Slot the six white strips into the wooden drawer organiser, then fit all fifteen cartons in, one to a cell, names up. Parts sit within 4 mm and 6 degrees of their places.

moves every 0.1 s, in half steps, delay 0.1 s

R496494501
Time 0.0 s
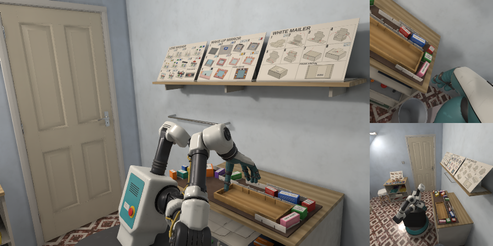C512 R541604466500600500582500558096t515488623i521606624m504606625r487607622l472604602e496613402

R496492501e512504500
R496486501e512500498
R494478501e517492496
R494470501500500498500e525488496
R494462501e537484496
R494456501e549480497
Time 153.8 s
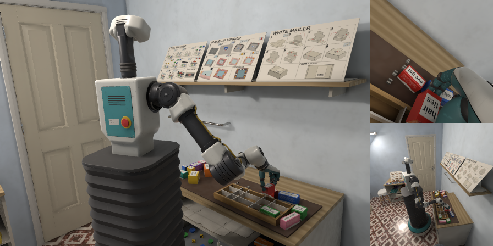C512 R588650552507600497579496562052t515512624i523579626m506579626r490542558l478541552e526592469

R385500551499494496500
R387502552498494498500
R393504549498494498500
R413514539498494498500
R433522530
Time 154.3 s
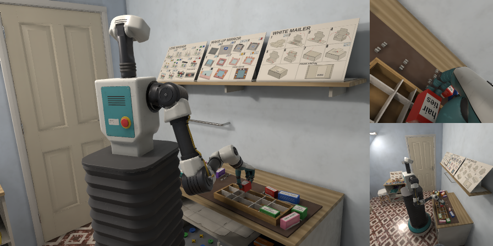C512 R563652563510599497575495565052t515512624i523579626m506579626r490542558l478541552e500606480

R461518518500498498500
hold
hold
hold
R498498502
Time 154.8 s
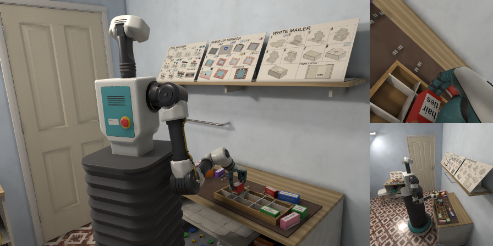C512 R559654565511599497575494566052t515512624i523579626m506579626r490542558l478541552e493608483

R498500502
R501502504500498500500
R504506503
R504508503
R500508502
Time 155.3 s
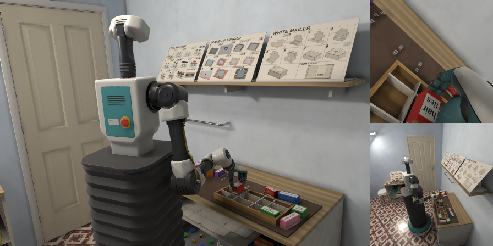C512 R559655566511599497574494567052t515512624i523579626m506579626r490542558l478541552e494608483

R496506501
R494504501502500500500
R498506500503500505500
R502506500503500509500
R506508501502500510500
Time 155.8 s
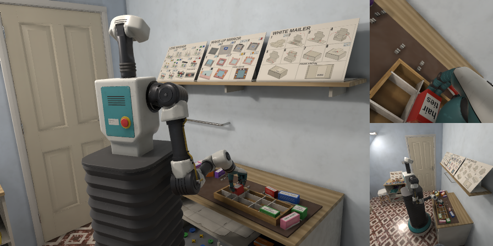C512 R559658566508600499574495567052t515512624i523579626m506579626r490542558l478541552e495608482

R504510501502500510500
R504512501503500509500
R502510500501500508500
R502510500501500506500
R500510500
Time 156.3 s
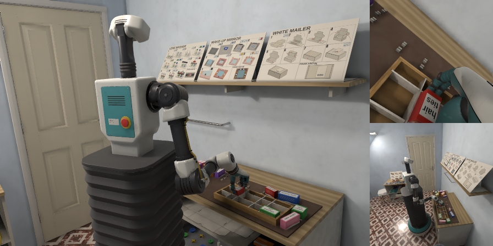C512 R560661565501600500575499567052t515512624i523579626m506579626r490542558l478541552e499607481

R500510502
R498510502
R498508502
hold
R498496500
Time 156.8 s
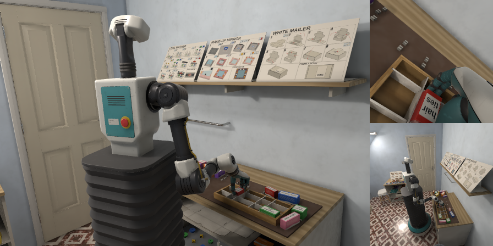C512 R560662566501600501575499567052t516511624i523579626m506579625r490542558l478541552e498607482

Rt499507500i500497500
hold
hold
hold
hold
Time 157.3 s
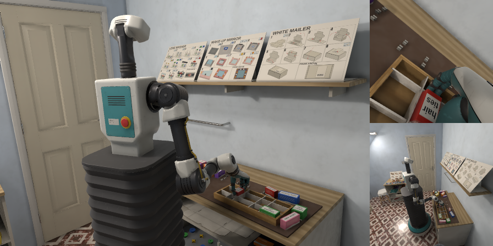C512 R560662565501600500575499567052t515512625i524579626m506579625r490542558l478541552e499607482

Rt500504500i500498500m500498500
R498496502t501500500i500499500m500499500
Rt500498500i500502500m500502500
R500490500t500496500i500505500m500504500
R508474499t500494500i500509500m500509500r500500502l500500502
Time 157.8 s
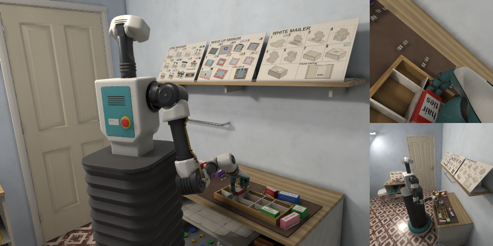C512 R560662565500600500575499566057t515509625i524581626m506581626r490542558l478541552e499607481

R525458496500498500500t500496500i500507500m500507500r500498503l500499504
R556460488500496500500t500499500i500503500m500504500r501497504
R588474481500492500500t500504500i500497500m500495500r500499506l501498506
R609486478500492500500m500495500
R617492477500490500500t500504500m500495500
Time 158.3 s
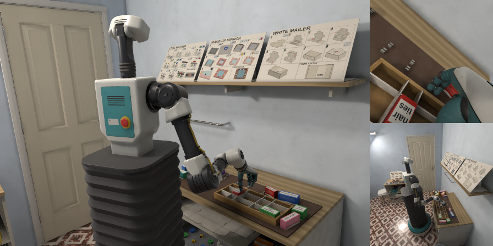C512 R577655561500600501571499570060t515509625i524585626m506583626r490540565l479539560e515600476

R615494477500492500500t500503500i500497500
R613496477498490500500t500503500i500499500m500497500l500500499
R611496476498492500500i500498500m500500499l500500499
R613496475500492500500t500503499m500498499
R609500476500492500500t500500499m500501500
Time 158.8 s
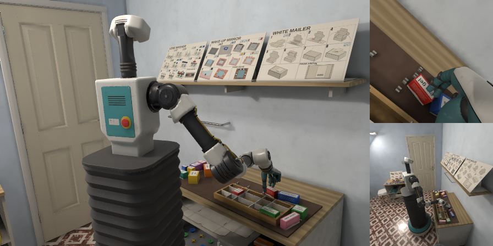C512 R601655556499600500567500574054t515512625i524582626m506581625r490540566l478539559e535590478

R601504477500492498500t500499500
R581510484500494498500
R559516487500496498500
R531512495
R509504497
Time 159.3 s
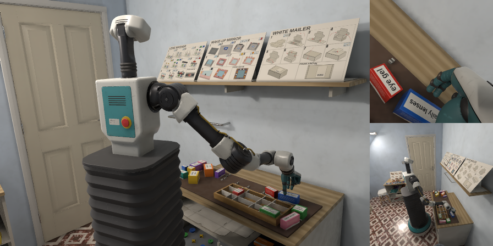C512 R620659552500600500563500578055t515511624i524582626m506582625r490540566l478539559e542587488

hold
hold
R496508499
R496520499
R496526499
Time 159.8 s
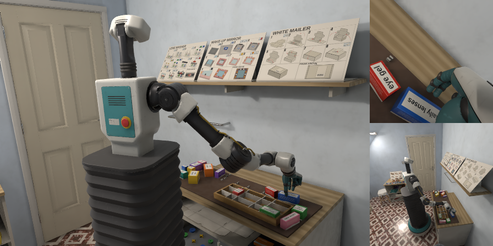C512 R620661551500600500563500578055t515511624i524582626m506582625r490540566l478539559e541587489

R496522501t500505500i500496500m500495500
R496514499498500500500
R496506499t500505500i500495500m500495500
R498498500t500504500i500494500m500495500
Rt500504500i500494500m500495500
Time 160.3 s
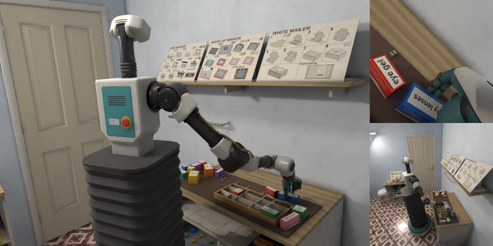C512 R619664551500600500563500578044t515517625i524576626m506576626r490540566l478539559e541589492

Rt500504500i500493500m500495500
Rt500501500i500493500m500494500
Rt500503499i500497499m500498499
R496492499t501508499i499497499m500498499r500500498l501500499
R494468499t501511499r500500497l501500497
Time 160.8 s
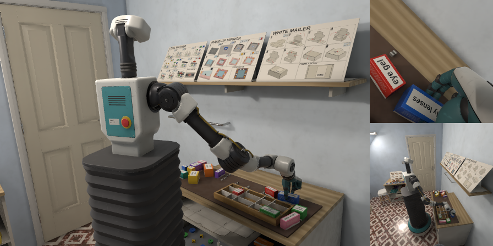C512 R619664551500600500563500578039t515517624i524571626m506572625r490540565l479539559e541589492

R486438498i499496499m500497499
R460422494500502498500i500495499m500496499r500500497l501500497
R427426489502506498500i500494499m500495499r500500497
R397448484503508496500l500501498
R381468484503510496500r500501497l500500498
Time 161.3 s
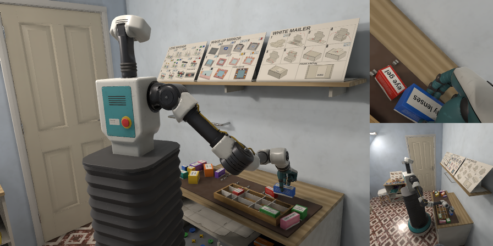C512 R606650549503600500566498575038t515519625i524572626m506572625r490540560l479540555e540582472

R373486483503510496500
R373494483503510496500r500501498l500501498
R373500481503510496500
R373502483503510496500
R379504482502510498500r500501499l500501499
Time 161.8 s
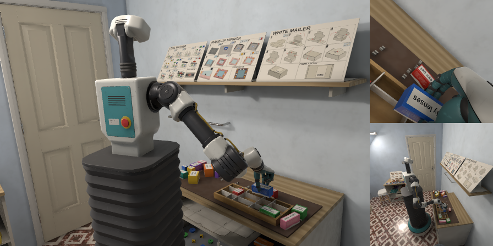C512 R577649545507600502572494569038t515519625i524572626m507572625r490541558l478541552e528582456

R387510485502508498500
R411522488500506498500
R434530492500506498500
R466526497
R486512500
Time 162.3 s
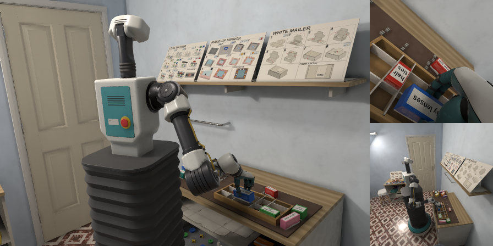C512 R560654543508600503575492565038t515519625i524572626m507572625r490542557l478541552e506592454

hold
hold
hold
hold
R499500504
R501500504
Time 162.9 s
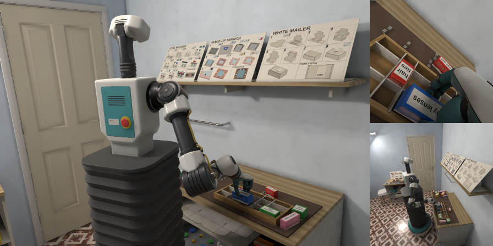C512 R560654543508600503575492566038t515519625i524572626m507572625r490542557l478541552e505592454

hold
hold
hold
hold
R499498504496500499500
R501498506494500499500
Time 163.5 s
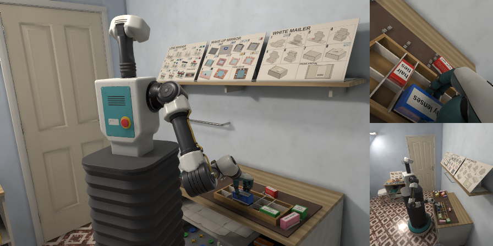C512 R560655543508600502575492566038t515519625i524572626m507572625r490542557l478541552e505593454

R501502506
R499506504
R496506501
R494504501
R497504504498500502500
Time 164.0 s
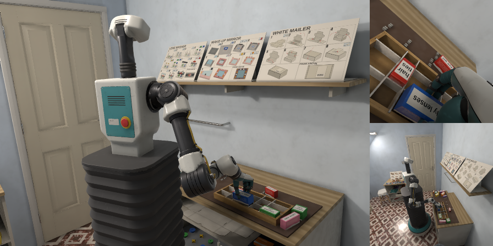C512 R560656543508600500575494566038t515519625i524572626m507572625r490542557l478541552e504594456

R501506504497500506500
R503508505497500508500
R504510503497500510500
R504510503497500508500
R503510505497500508500
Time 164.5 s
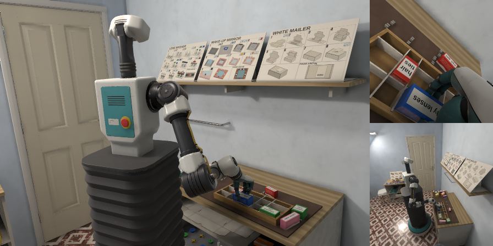C512 R561658543503600498575499566038t515519625i524572626m507572625r490542557l478541552e506595458

R501510504
R499510504
R498510502
R498512502
hold
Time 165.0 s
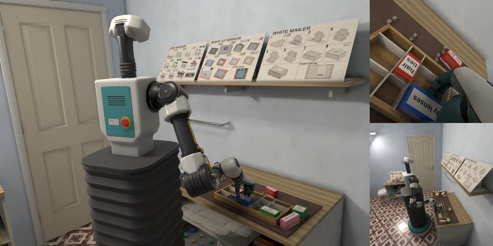C512 R561661544500600497575502566038t515519625i524572626m507572625r490542557l478541552e506596459

R500504502
hold
hold
R500498502t500506499i500497499m500498499
Rt500502500i500499500m500499500
R500496502t500499500i500501500m500501500
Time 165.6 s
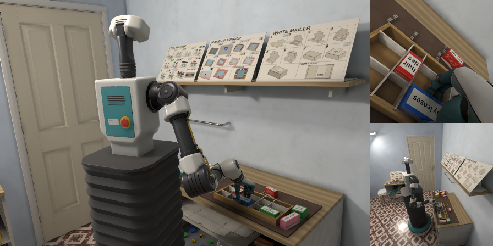C512 R561662543500600497575502566038t515518625i524572625m507572625r490542557l478541552e506596460

R502492502t500497500i500504500m500503500
R507474507t500495500i500507500m500506500
R520456515500502500500t500494500i500508500m500508500r500498503l501498503
R548458532502508500500t500496500m500506500r500499506
R576472548502512500500t500504500i499499500m500499500r500499508l501498507
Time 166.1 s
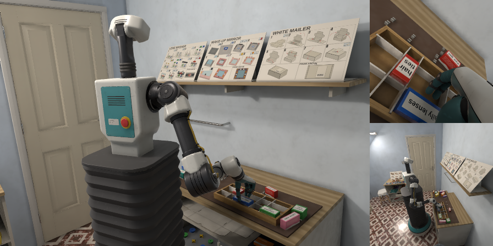C512 R564657545500600497576501565052t515512625i524580626m507579625r490541559l479540553e511594460

R594488559502516500500t500510499i499494499m500494499r500500505l500500505
R600492564500516500500t500506500i500495500m500495500r500500503l500500504
R600496562500516500500t500504500i500498500m500498500l500500501
R598496561502516498500t500507499i500497500m500497500r500500498l500500498
R593500557502514498500t500500499i500499500m499500500r500500501l500500501
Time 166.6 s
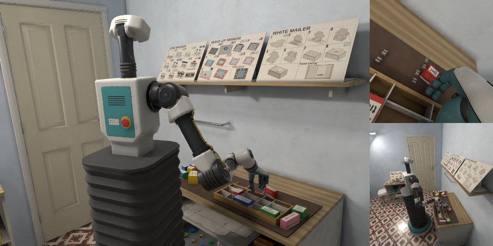C512 R588655559499600499584501554039t515521625i524575625m507575625r490540565l479539559e523598480

R585504551502514498500t500498500r500500501l500500501
R568512543500510498500m500501500
R548520532500508498500
R524516518500504498500
hold
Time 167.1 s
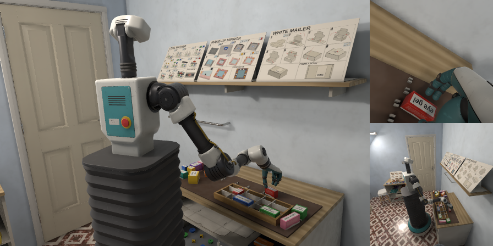C512 R603658568499600499588501548041t515519624i524574625m506575625r490540566l478539560e527599499

hold
hold
R498496500
hold
R498498500
R498508500
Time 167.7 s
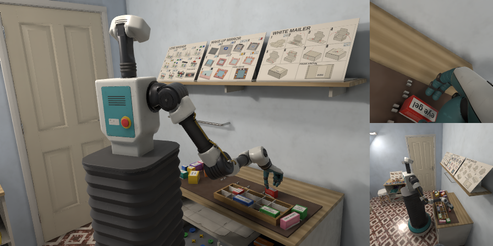C512 R604659568500600500588500548041t515519624i524574625m506575625r490540566l478539560e527599499

R498518498
R498524498
R498520500t500506500i500495500m500495500
R498514500
R498506502t500506500i500495500m500495500
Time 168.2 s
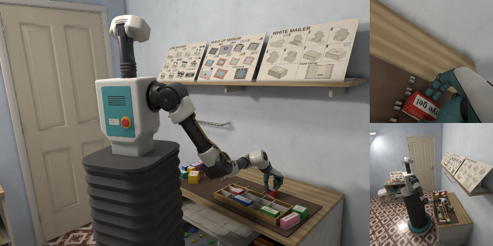C512 R604664568500600500588500547031t515523625i524570625m506570625r490540566l478539560e526600501

Rt500505500i500495500m500495500
Rt500504500i500495500m500495500
Rt500505500i500495500m500495500
Rt500502500i500499500m500499500
Rt500507498i500498499m500499499r500500499l500500499
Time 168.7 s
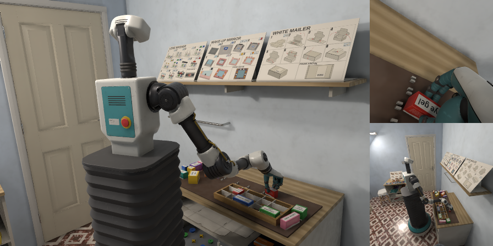C512 R604664568500600500588500547026t515525625i524566626m506566626r490540566l478539560e526600501

R496494499t501508498i499497499m500498499r500500497l501500497
R494470501t501509498i499495499m500496499
R485440504500500498500m500495499r500500497
R462422512501496496500r500500497l500500498
R430426522501490494500l500500498
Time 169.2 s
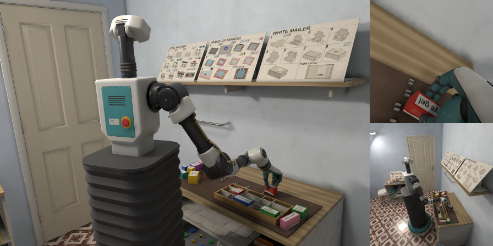C512 R600654570502600500587499549024t515527625i523566626m507566626r490540562l479539556e526600497

R402448530501486492500r500500497l500500498
R387470535501484492500
R381488539501482492500r500501498l500501498
R381496540501482492500
R385504537501484492500
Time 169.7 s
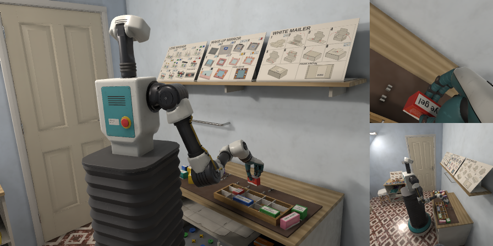C512 R576649577508600502581493559024t515527625i523566626m507566626r491541559l479540553e509607495

R394512534501486492500r499501499l500501499
R417522526503488494500
R442528520503490496500
R470522510
hold
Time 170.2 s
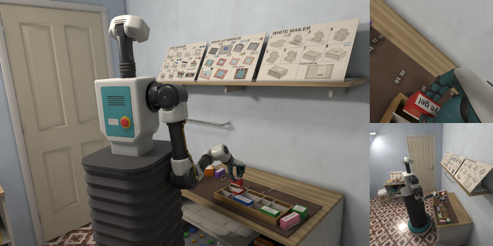C512 R559654583512599504575488566024t515527625i523566626m507566626r490542558l478541553e491610499

hold
hold
hold
R498498502501500496500
R496502501503498494500
R496506499
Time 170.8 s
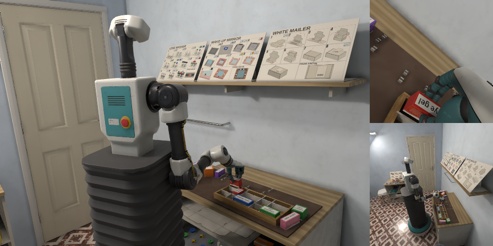C512 R559654583513599504574487566024t515527625i523566626m507566626r490542558l478541553e490610498

R496506499
R498504500500500498500
R496504501500502500500
R498506502499502504500
R501506504497500510500
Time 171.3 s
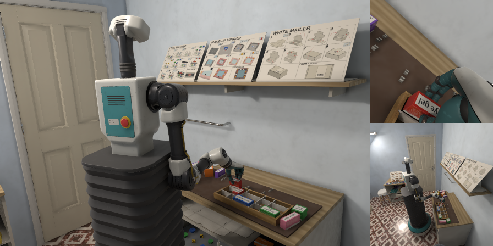C512 R558656583515599505574486566024t515527625i523566626m507566626r490542558l478541553e490610498

R506508503496500514500
R506508503496500514500
R506510503496500512500
R504508503497500510500
R502510502
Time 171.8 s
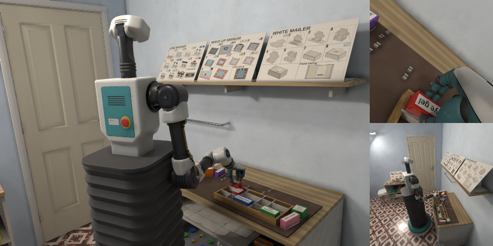C512 R559659584505600503575495566024t515527625i523566626m507566626r490542558l478541553e495610500

R500510500
R498510502
R498510500
hold
hold
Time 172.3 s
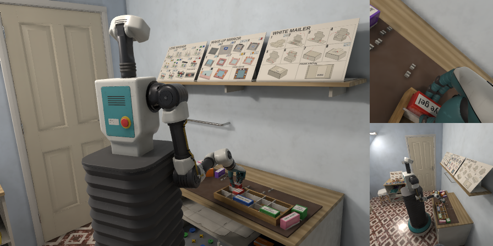C512 R560662584503600502575496566024t515527625i523566626m507566626r490542558l478541553e495610501

hold
Rt500505499i500497499m500498499
Rt500501500i500499500m500499500
R498494502t500498500i500502500m500502500
R498490502t500496500i500504500m500504500
R498474502t500493500i500508500m500508500r500500501l500500501
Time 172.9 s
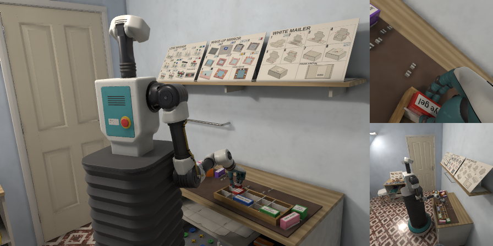C512 R560662584503600502575496566027t515525625i524567626m507567626r490542558l478541553e495610501

R498458500t500495500i500506500m500506500r500500502l500500503
R498448500m500503500l500500503
R498452500t500500499r501497504l501498505
R498468502r500498504l501498503
Rl501499503
